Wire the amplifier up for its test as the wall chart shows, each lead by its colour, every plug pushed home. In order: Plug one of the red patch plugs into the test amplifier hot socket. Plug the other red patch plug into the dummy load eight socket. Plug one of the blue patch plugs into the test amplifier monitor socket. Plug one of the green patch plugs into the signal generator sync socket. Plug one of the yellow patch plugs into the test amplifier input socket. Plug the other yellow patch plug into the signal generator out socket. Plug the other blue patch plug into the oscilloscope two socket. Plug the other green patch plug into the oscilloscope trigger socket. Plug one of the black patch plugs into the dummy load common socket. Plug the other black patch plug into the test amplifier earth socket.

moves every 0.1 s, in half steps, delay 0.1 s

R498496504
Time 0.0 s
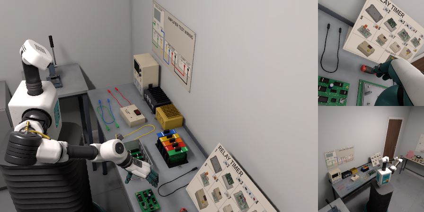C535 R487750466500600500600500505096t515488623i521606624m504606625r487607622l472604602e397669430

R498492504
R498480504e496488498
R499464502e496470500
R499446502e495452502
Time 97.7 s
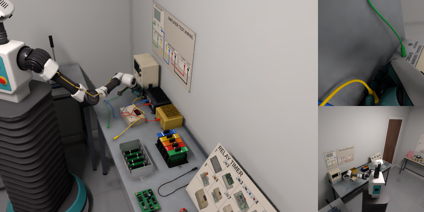C535 R480795686563578497465531588001t517535606i518557608m507544564r490541557l478541551e407743608

R500494500t503517491i504483489m500500499r500501499
R502494500t502515492i503485490r500501499
R504494502t501510496i502489494
R506494502t501510495i502488493
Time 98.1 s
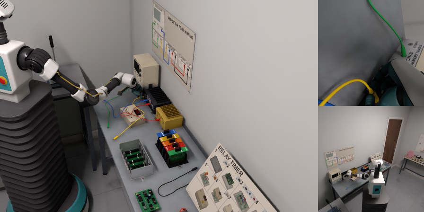C535 R480795686563578497465531588000t517536606i519557608m507545563r490543556l478542551e407743608

R508496505t502512494i503487492
Rt502514493i502485491
R506496504t502515492i501484489
Rt502516492
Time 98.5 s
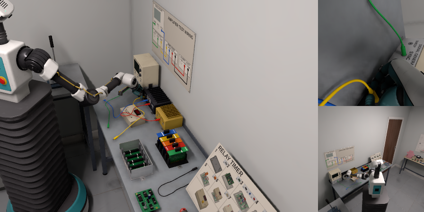C535 R480795686563578497465531588000t518535606i519556608m507545563r490543556l478542551e407743609

hold
hold
R504494500t501508496i502491495
R500494500t501500500i500499500
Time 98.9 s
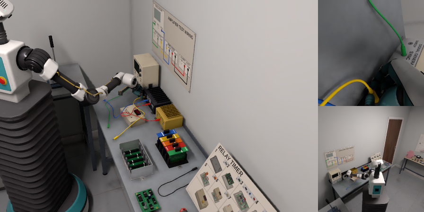C535 R481795686563578497465531588000t518536605i519556608m507545563r490543556l478542551e407743610

R498494500t500498500i500502500
R494496500500500500500t500496500i499504500
R486496495t500496501
R478496493
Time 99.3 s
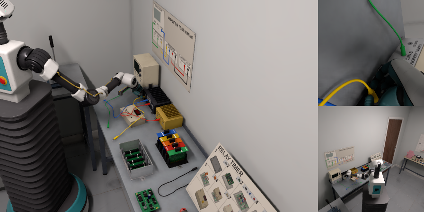C535 R480795686563578498465531588005t518532606i519560608m507545563r490543556l478542551e407743609

R476496492t499501500i499503500m500499504r500499502l500498502
R480496493t499501500m500498507r500498506l501497503
R486496495m500498507r500499505l500498505
Rm500500506r500499503
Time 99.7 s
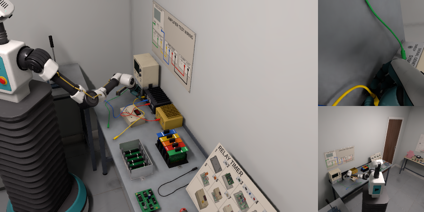C535 R477795685563578498465531588006t518532606i518563608m507543568r490541560l479539553e406744606

Rm499501505r500500502l500500502
Rr500500502l501500502
Rr500500502
Rt500505500i501494499r500499504l501500503
Rr500499503
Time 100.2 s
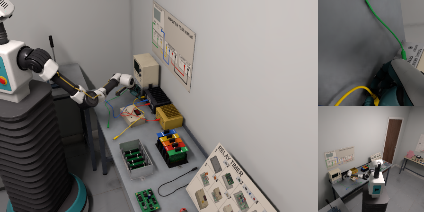C535 R477795685563578497465531588007t517531606i518563608m506543573r490541563l479539557e406744605

hold
Ri500495500
Ri500495500
Rt500496500
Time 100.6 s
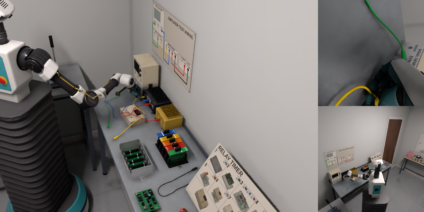C535 R477795684563578497465531588000t518536606i519557608m506543574r490540566l479539559e406744605

Ri501495500
Ri501495499
Ri501495499
Rt500501500i500499500
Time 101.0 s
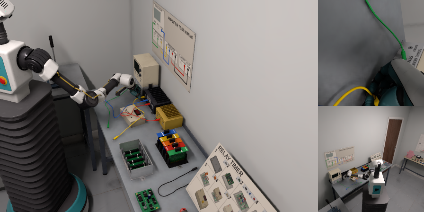C535 R477795685563578497465531588000t517533606i519552608m506543574r490540566l479539559e406744605

Rt501510495i501492494m500500499r500500498l500500499
R500498498t502519489i503484487m501500497r500500497l500500497
R500498500t503525484i504479481
R500496500t502520488i503482486m500500497r500500497l501501497
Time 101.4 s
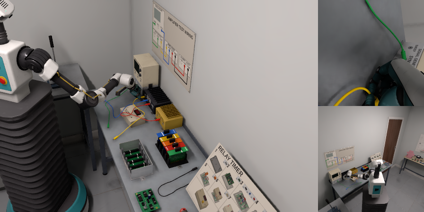C535 R477795685563578497465531588000t518536605i521549606m506544573r490540565l479539558e406744605

R502494502t502517491i503485489m500500497r500500497l501501497
Rt501515493i503486491m500500497
R508496503t501512494i503488492m500500497r500501497l500501498
R514496505t500510496i502491494
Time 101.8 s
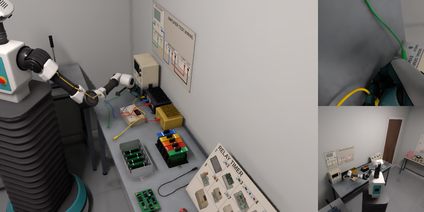C535 R477795685563578497465531588000t518537605i520549607m507544569r490540561l479540555e406744606

R520494507t500509496r500501499
R524494508m500500501r500501501l500500501
R527494510t500506498i501494497
R531494510t500504499i501496498m500500502r500500502l500499502
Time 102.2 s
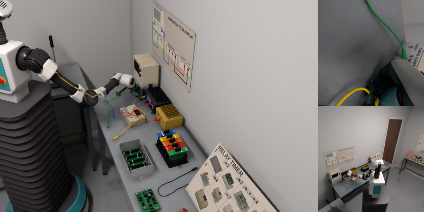C535 R477795685562578497465531588000t518537605i520549606m506544567r490541560l479541554e406744607

R528494508
Rt499504500m500500502r500499502l500499502
hold
R526492508
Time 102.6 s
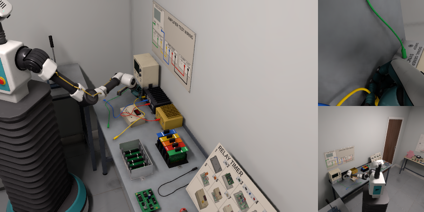C535 R478795685562578497465531588000t519537604i521549605m506544569r491541562l478540556e406743609

hold
R524492506m500500501
R514492503t499501501i499499500m500500502r500500501l501500501
R502494500t498497502i498506502m500500503r500500502l501500502
R498494500t499494502i498512502m500500503l500500502
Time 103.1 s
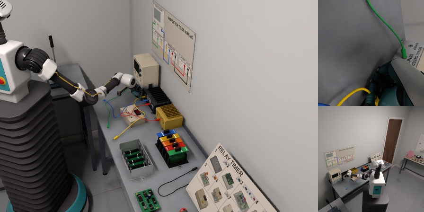C535 R478795685562578497465531588000t519537604i521549605m506544571r490540563l478539557e406743609

R494494498t499496502i498511502r500500502l500500502
R490488501t499495501i498510501
R486476503t500495500i499507500
R480458505
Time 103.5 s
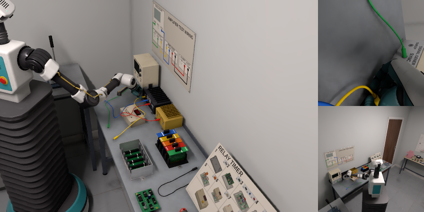C535 R479795685563578497465531588005t517532606i518562608m507544574r491540565l479539559e406744606

R474444500500500502500t500497500i500502500
R474430492497502508500
R483426479493502516500
R500430464486504525500
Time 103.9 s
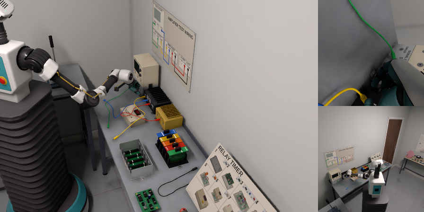C535 R474786685561579497465531588012t517528606i518566608m507544574r491540565l479539559e408743603

R516440449479506537500
R527444434477506545500
R530446420478504551500
R529448406482502551500
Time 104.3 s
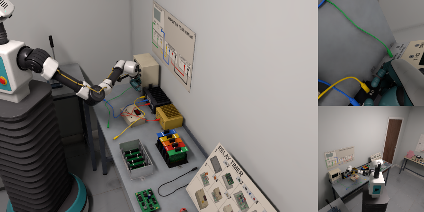C535 R475776678547587488462533586012t517528606i518566608m507544574r491540565l479539559e418732602

R523450393484500551500
R516458387489498547500
R508470382493498544500
R500484380495496538500
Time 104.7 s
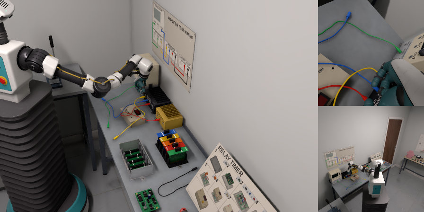C535 R480766657513596476451527583012t517528606i518566608m507544574r491540565l479539559e427718599

R492498379498494534500
R484514383498492530500
R476528384498492528500
R466538389498490524500
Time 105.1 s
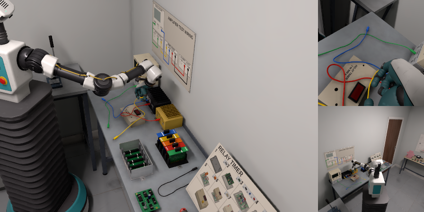C535 R479766634491596474442516580012t517528606i518566608m507544574r491540565l479539559e431709590

R459544395498490522500
R455546403497488520500
R452546412497488518500
R445550418495488516500
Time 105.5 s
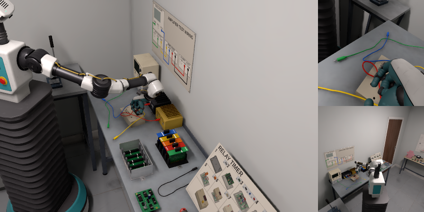C535 R472775613478593472435508576012t517528606i518566608m507544574r491540565l479539559e430707582

R439554422493486516500
R433560429493486516500
R432560437493486516500
R443548454495488514500
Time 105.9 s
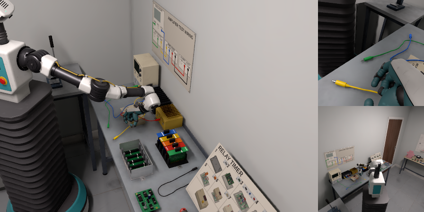C535 R462786598471590466428503569012t517528606i518566608m507544574r491540565l479539559e428708576

R460532471497492510500
R479514487498496504500
R488502495
hold
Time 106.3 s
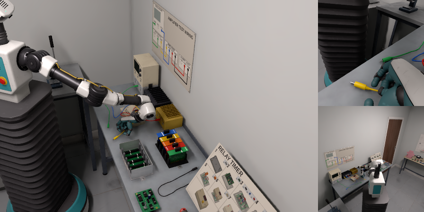C535 R454794590467587463424499565012t517528606i518566608m507544574r491540565l479539559e425714574

hold
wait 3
R494494504
hold
hold
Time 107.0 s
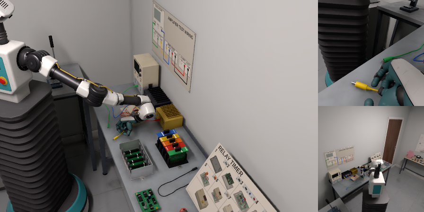C535 R454794590467587462424499565012t517528606i518566608m507544574r491540565l479539559e425713574

R496494502
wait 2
R482502501t500501500i500499500
R470512502t500504499i500496499m500500499r500500499l500500499
R458524501t500501500i500499500m500500501r500500501l501500500
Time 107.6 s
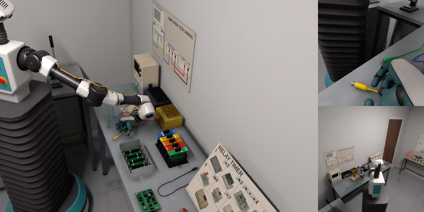C535 R453794591467587462424499565012t517528606i518566608m507544574r491540565l479539559e425713573

R456532503500498498500t500503499i500497499m500500499r500500499l500500499
R464532500t500499500i500499500m500500501r500500501l500500501
R478528498t500502500i500496499m500500499r499500499l500500499
R492520499t500500501i500499500m500500501r499500501l500500501
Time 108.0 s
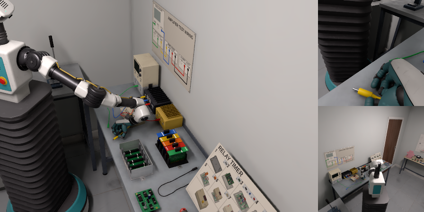C535 R446800591468587462423500564008t517530605i518563607m507543573r491540565l479539559e424713569

R496512500t500503499i500497499m500500498r500500499l500500499
Rt500504501i500496501m500500501r500500501l500500501
hold
R496502500
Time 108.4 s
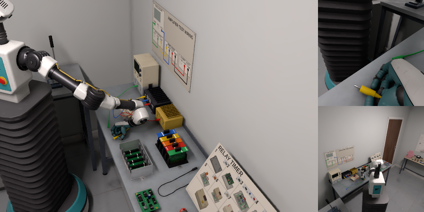C535 R445803590468587462423500564004t518532605i518560606m507543573r490540565l478539559e423716570

Rt499498501i500501501
Rt499501499i500498499m500500499r500500499l501500499
Rt500504498i501496498m500500497r500500497l501500497
Rt500506498i501494498
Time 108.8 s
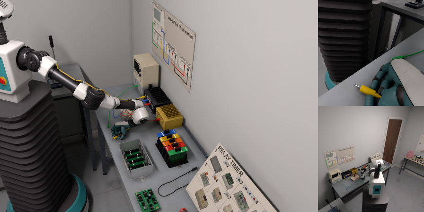C535 R445803591468587462423500564002t519534606i518559607m507543574r490540566l479539560e423716570

Rm500500497r500500497l501500497
R496496500m500500497r500500497l501500498
R496490500m500500497l500500498
R496474500t500506498i501494498m500500497r500500497l500500498
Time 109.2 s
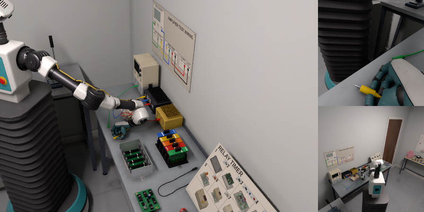C535 R445803590468587462423500564000t519535605i519557606m507543570r490540562l479539556e423716570

R498456504498502500500t500505498i501495498m500500497l500500498
R499436514490508499500t499503499i500497499m500500497r500501497l500501498
R498426526482516501500
R499420542472526502500i500497499m500501499l500501499
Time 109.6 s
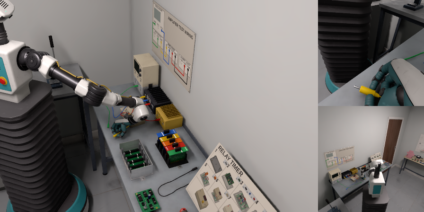C535 R446797591468586461424501566000t518535606i519557607m507543566r490540559l479540553e426707568

R500420554466534504500r500502500
R502424560462538503500
R500430560462538501500
R497434566462540499500
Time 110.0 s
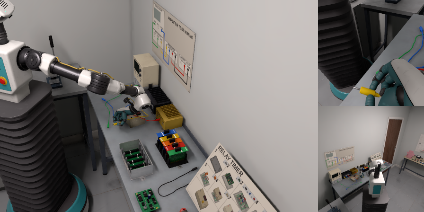C535 R446784598459578452436513576001t517535606i518557608m507544565r490542558l478541553e431695572

R493436570462542499500
R493438574464542498500
R491442572466542498500
R493444572466544496500
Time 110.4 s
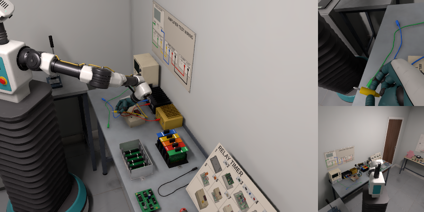C535 R445772611446565447458534584001t517535606i518557608m507544565r490542558l478541553e433689576

R493446572466546496500
R495446572466548496500
R493448572468550496500m500500501l500500501
R495452566470548494500t501504498i501496498
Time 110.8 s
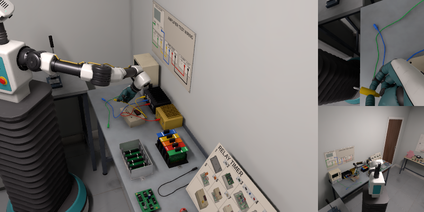C535 R444760627431554452486556582001t517535606i518557608m507544565r490542558l478541553e433687577

R496456558472544494500t501503499m500500499r499500499l500501500
R497472538482530497500m500500499
R497486516i500497499l501500500
Rm500500501r500500501
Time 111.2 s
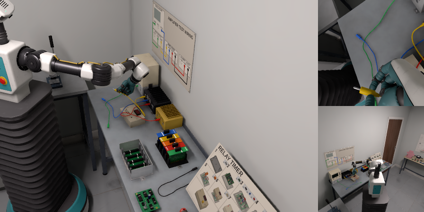C535 R444752639421549464510569571001t517535606i519557608m507544565r490542558l478541553e433687578

hold
hold
hold
hold
R494498496
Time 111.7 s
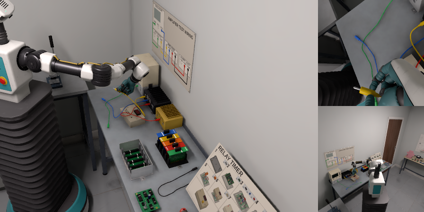C535 R444752639420549465511570571001t517535606i518557608m507544566r490542559l479541553e433687578

hold
hold
hold
R498482524490518497500
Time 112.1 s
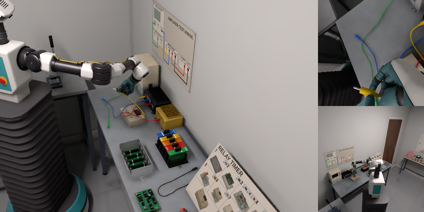C535 R444752639420548465511570571001t517535606i518557608m507544566r490542559l479541553e433685578

R501468546480538495500
R502462562474550492500
R504466560474554492500
R504474558478552493500i501496498
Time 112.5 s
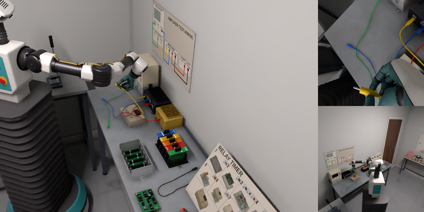C535 R444748648415548479529577557001t517535606i518558608m507544566r490542559l479541553e433687578

R506480555480552493500t500503499
R506488555481552491500
R506492555481554491500
R508500555483554491500
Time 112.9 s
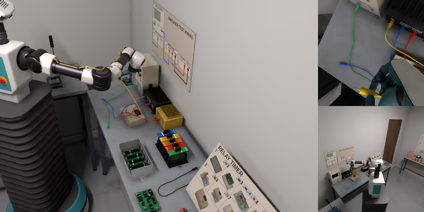C535 R446745660414552502549581533001t517534606i519557608m507544566r490542559l479541553e433693580

R510508555487554491500
R510516553489554491500
R511522549489554491500
R513532549491554489500
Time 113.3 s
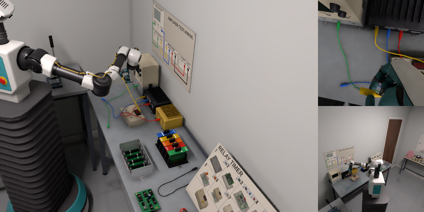C535 R449747669421557523560580509001t517534606i519557608m507544566r490542559l479541553e431705584

R513540549493556489500
R513548549493558487500
R513552547495558488500t501504498r500500499
R511556543497556486500
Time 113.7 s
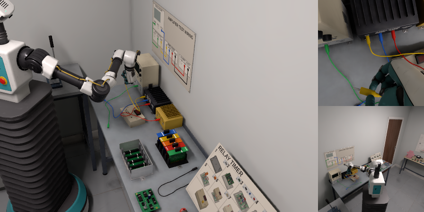C535 R453756681441565548563574478001t517534606i519557608m507544566r490542559l479541553e426719591

R511558541497554486500t501505498i501496498m500500499l500500499
R511562539497554486500i501495497m500500498r500500499
R509566541499554486500t501506498i501494497r500501498l500501498
R507566539499552484500t501507497m500501498
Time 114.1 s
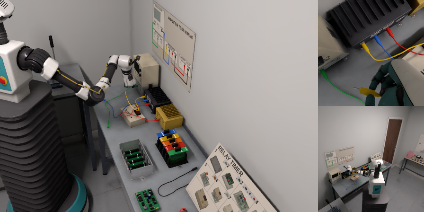C535 R456766689464569563558569457001t517535606i519557608m507544565r490542558l478541552e416735602

R504564536499552484500i501493497
R501564538499552482500
R499566538497554480500i501493496
R499564538497552480500t501507497
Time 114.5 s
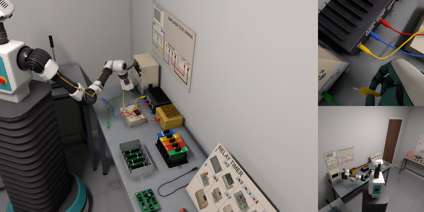C535 R459781697498572570545563437001t517535606i519557608m507545563r490543556l478542551e402746614

R502562536497548480500
R512552531499534486500
R520540523499522490500
R525524514
